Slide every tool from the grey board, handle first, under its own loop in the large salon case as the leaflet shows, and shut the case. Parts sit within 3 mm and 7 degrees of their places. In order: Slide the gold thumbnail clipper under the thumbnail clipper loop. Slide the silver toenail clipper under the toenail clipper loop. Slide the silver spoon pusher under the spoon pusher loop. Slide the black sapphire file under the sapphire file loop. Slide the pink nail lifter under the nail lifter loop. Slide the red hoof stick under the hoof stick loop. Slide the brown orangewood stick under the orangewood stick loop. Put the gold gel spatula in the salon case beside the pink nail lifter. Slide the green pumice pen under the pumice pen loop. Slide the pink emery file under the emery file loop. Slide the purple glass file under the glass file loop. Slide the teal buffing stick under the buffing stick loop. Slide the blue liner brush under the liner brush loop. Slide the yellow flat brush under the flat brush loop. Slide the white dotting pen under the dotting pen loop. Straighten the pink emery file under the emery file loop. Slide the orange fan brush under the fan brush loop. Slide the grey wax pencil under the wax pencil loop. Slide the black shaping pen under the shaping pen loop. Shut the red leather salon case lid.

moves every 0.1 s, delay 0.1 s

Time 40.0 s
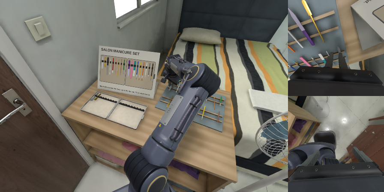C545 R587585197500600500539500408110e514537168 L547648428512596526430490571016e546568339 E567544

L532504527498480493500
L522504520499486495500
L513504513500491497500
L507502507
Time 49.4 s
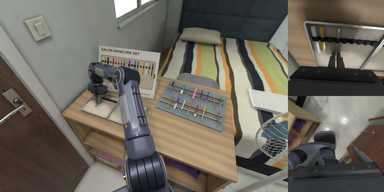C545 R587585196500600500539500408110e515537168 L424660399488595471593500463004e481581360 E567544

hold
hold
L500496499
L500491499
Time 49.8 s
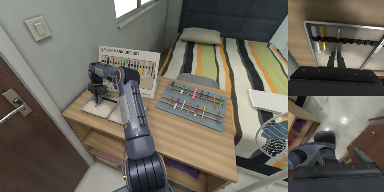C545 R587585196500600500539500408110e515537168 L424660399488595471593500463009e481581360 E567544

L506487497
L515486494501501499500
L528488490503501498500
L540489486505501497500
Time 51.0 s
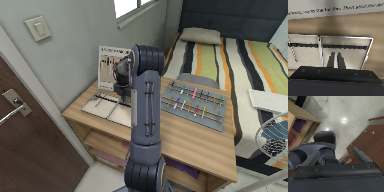C545 R587585197500600500539500408110e515537168 L472651393498600493591499459009e500550339 E567544

L559497511508502496500
L556497514508502496500
L556497518508502495500
L555498520508501495500
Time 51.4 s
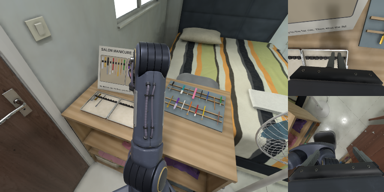C545 R587585197500600500539500408110e515537168 L495650398503600504590499457009e503545334 E567544

L555498523508501496500
L553498527508501496500
L550499529508501496500
L549499533509501496500
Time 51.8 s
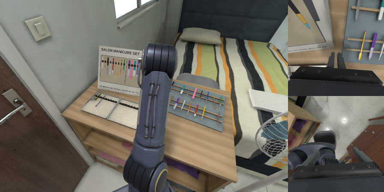C545 R587585197500600500539500408110e515537168 L517650408509599515590499456009e509547335 E567544

L547499535508501497500
L545500538508502497500e525520516
L540501536507502497500
L531501531506501497500
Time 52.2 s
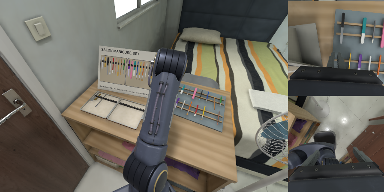C545 R587585197500600500539500408110e515537168 L536650423513596525589500454009e518553341 E567544

L522501525504500498500
L512501517503500499500
L506501509
hold
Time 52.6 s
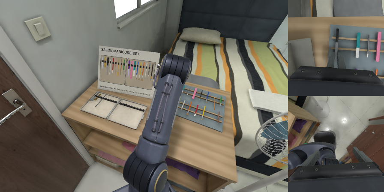C545 R587585197500600500539500408110e515537168 L544651432515594529588500453009e523560346 E567544

hold
hold
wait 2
L498498499
hold
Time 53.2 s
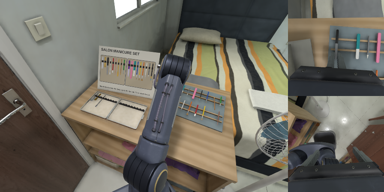C545 R587585197500600500539500408110e515537168 L544651433515594530588500453009e524561346 E567544

hold
hold
L501504499498499501512
L502508500496498502500
L502509501
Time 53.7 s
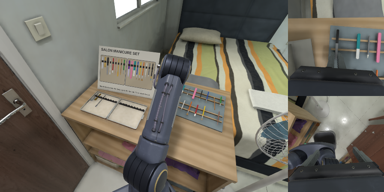C545 R587585197500600500539500408110e515537168 L544652433515595529589500454009e524561347 E567544

L500506501
L500505500
L500505500
L500505499
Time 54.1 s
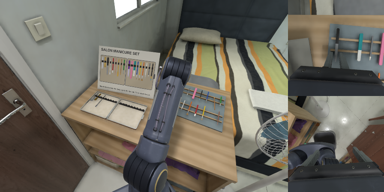C545 R587585197500600500539500408110e515537168 L545655433513596526589500455021e526565348 E567544

L500504499
L500502499
hold
hold
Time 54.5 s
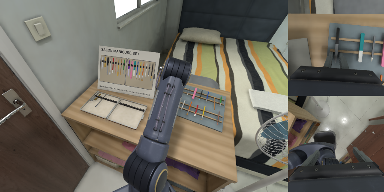C545 R587585197500600500539500408110e515537168 L545657434513596526589500455021e526566349 E567544

hold
L499499498500500500479
hold
hold
hold
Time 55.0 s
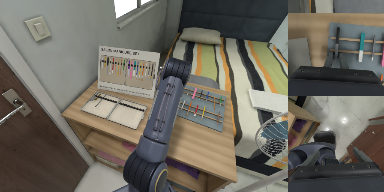C545 R587585197500600500539500408110e515537168 L545658433513596526589500455020e526566349 E567544

hold
hold
L500495499
L500490499
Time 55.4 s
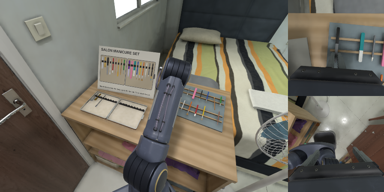C545 R587585197500600500539500408110e515537168 L545658433513596526589500455009e526566349 E567544

L497487494
L493488484
L486490472
L479492462
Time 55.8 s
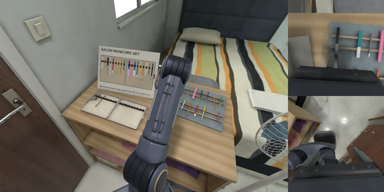C545 R587585197500600500539500408110e515537168 L543654429513595526589500455009e525562346 E567544

L473493456499499500500
L469494454
L465495454
L463497456499499501500
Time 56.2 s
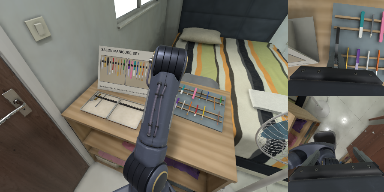C545 R587585197500600500539500408110e515537168 L532651412513596526590500456009e516549336 E567544

L460497457
L459497460499499500500
L456497464499499500500
L453498466
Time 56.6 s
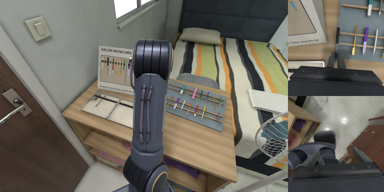C545 R587585197500600500539500408110e515537168 L516650395513596526590500457009e504540326 E567544

L452499470499499501500
L450499473
L449499477499498501500
L446499480
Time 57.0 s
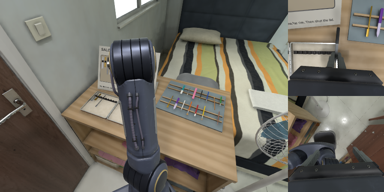C545 R587585197500600500539500408110e515537168 L497650383512596525591500458009e493536317 E567544

L446500484
L443500488500499500500
L444501492499499500500
L444501496499499501500
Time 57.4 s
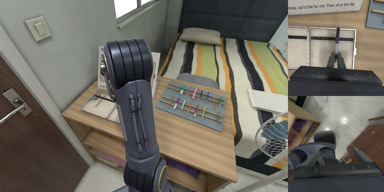C545 R587585197500600500539500408110e515537168 L474650377511596525592500460009e490535314 E567544

L443502500
L443502503500499501500
L444502506
L443502509500499501500
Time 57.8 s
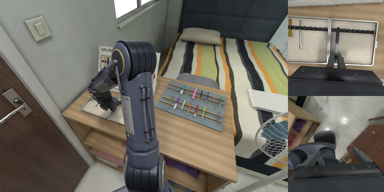C545 R587585197500600500539500408110e515537168 L451651377510597524592500461009e492541326 E567544

L445503513
L447504516500499500500e481536537
L450505518500499500500
L455506518500499501500
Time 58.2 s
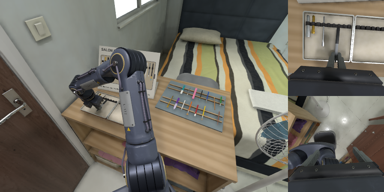C545 R587585197500600500539500408110e515537168 L429652383510597523592499462009e486553342 E567544

L463506516
L475507513
L486508508
L494510503
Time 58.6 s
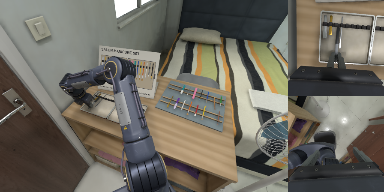C545 R587585197500600500539500408110e515537168 L415655389509597523593500462009e478565350 E567544

L499509500
hold
hold
hold
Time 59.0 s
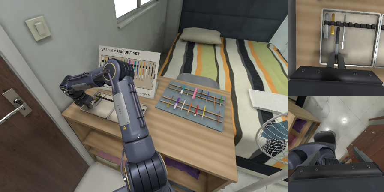C545 R587585197500600500539500408110e515537168 L415658390509597524593500462009e476568351 E567544

hold
hold
L501500500
hold
hold
L501499499
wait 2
L501500499500498500500
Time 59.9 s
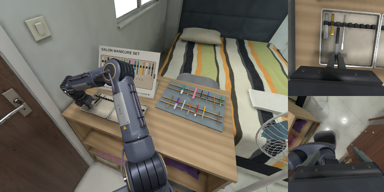C545 R587585197500600500539500408110e515537168 L415659390509597524593500462009e476568351 E567544

L501501499
L501501500500498500500
L501500501
L502499503
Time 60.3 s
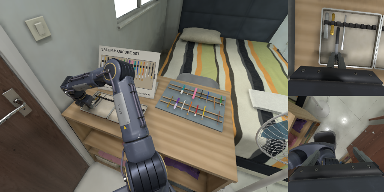C545 R587585197500600500539500408110e515537168 L415659390509597524593500464009e476568352 E567544

L503499505
L504499508
L505499511
L506499513
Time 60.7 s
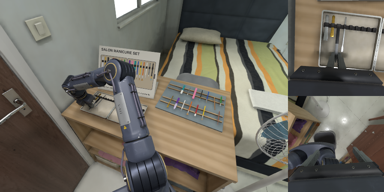C545 R587585197500600500539500408110e515537168 L416659392509597524594500465009e477569352 E567544

L507499514
L506499514
L505499511
L503499506
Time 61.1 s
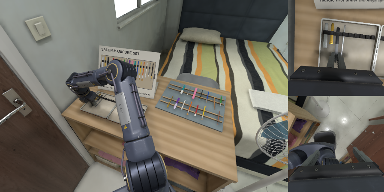C545 R587585197500600500539500408110e515537168 L418659398509597524594500465009e478570353 E567544

hold
hold
hold
hold
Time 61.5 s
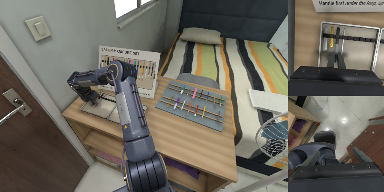C545 R587585197500600500539500408110e515537168 L419659400509597523594500465009e478571354 E567544

hold
hold
hold
hold
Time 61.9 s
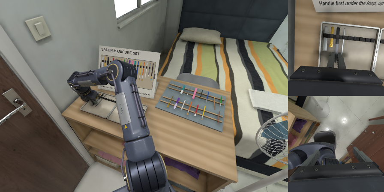C545 R587585197500600500539500408110e515537168 L419659400509597523594500465009e478571354 E567544

hold
hold
hold
hold
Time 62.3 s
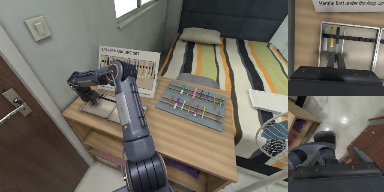C545 R587585197500600500539500408110e515537168 L419659400509597523594500465009e478571354 E567544

hold
hold
hold
hold
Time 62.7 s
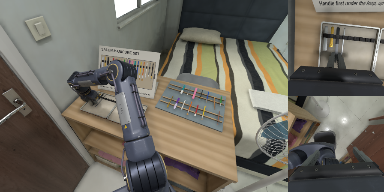C545 R587585197500600500539500408110e515537168 L419659400509597523594500465009e478571354 E567544

hold
hold
hold
L501499499501500500510
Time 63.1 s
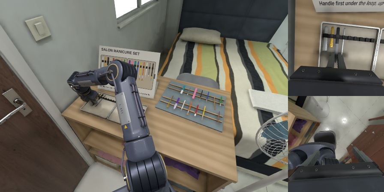C545 R587585197500600500539500408110e515537168 L419659400509597523594500465009e478571354 E567544

L501499499501500500504
hold
hold
L500499499
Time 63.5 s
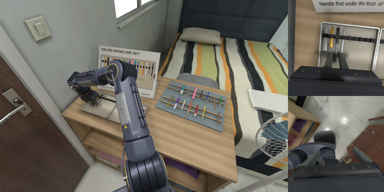C545 R587585197500600500539500408110e515537168 L419659400509597524594501465013e478570354 E567544

hold
L500498499
L501494500
L502489499
L510487497
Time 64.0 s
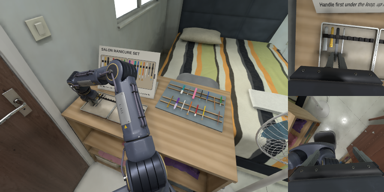C545 R587585197500600500539500408110e515537168 L419658400509597524594500465013e478570353 E567544

L520487495499500500500
L535489493499501500500e525478491
L545492491e530474487
L553493490499501500500
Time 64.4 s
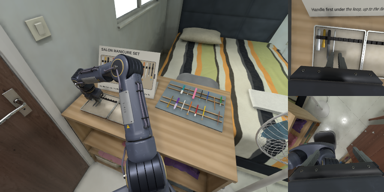C545 R587585196500600500539500408110e515537168 L429654398509597523593500464013e484564351 E567544

L555494489499501501500
L557494488
L557495488499501500500
L555496489498501500500
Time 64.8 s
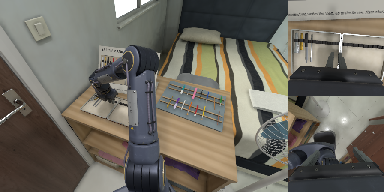C545 R587585197500600500539500408110e515537168 L451652394508597523593501463013e496551341 E567544

L557497489
L557497488499501500500
L555497489499501500500e507484473
L556497489499501500500e506487476
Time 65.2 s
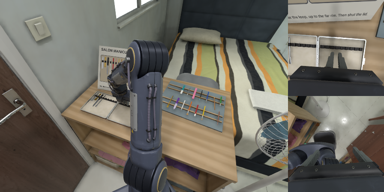C545 R587585197500600500539500408110e515537168 L474651389508597521592501462013e500542329 E567544

L557497489499501500500e505489478
L556497489499501500500
L556498489499501500500
L556498489499501500500
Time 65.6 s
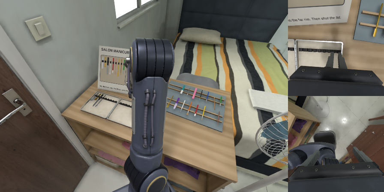C545 R587585197500600500539500408110e515537168 L497650385508598520592501461013e503537320 E567544

L556498489499501500500
L556499489499501500500
L556499489499501500500e530501492
L557499488499501500500e534502491
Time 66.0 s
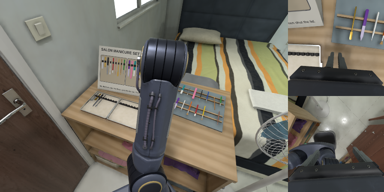C545 R587585197500600500539500408110e515537168 L520649381507598518591501460013e509536316 E567544

L555498489499501500500e534504490
L556499489499502500500
L555499489
L556499489
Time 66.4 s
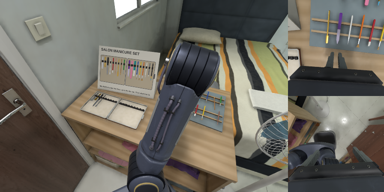C545 R587585197500600500539500408110e515537168 L543649377507598517591501458013e523538312 E567544

L555499490499501500500
L555500489
L555500489499501500500
L556500489499501499500
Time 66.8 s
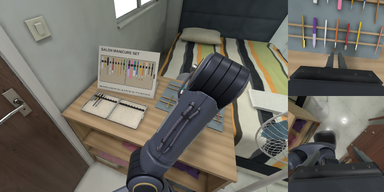C545 R587585197500600500539500408110e515537168 L566649373506599516590501457013e537542308 E567544

L556500490
L555501490499501500500e532519491
L554501490499502500500e531521492
L549502491
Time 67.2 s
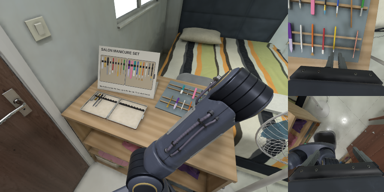C545 R587585197500600500539500408110e514537168 L589650369506599514590501456013e549549304 E567544

L539502494
L525502496
L515502498
L507501499
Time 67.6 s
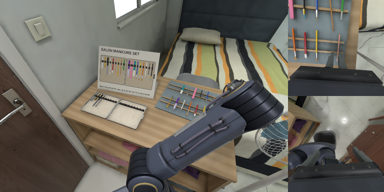C545 R586585197500600500539500408110e514537168 L604651367507599514589500455013e558556303 E567544

L502500500
hold
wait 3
L498499500
hold
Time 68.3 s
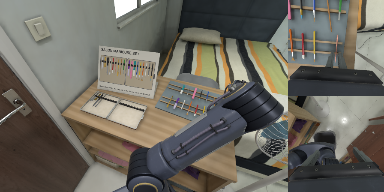C545 R586585197500600500539500408110e514537168 L605651367507599514589500455013e559557303 E567544

hold
hold
L501505501499500500503
L502510501
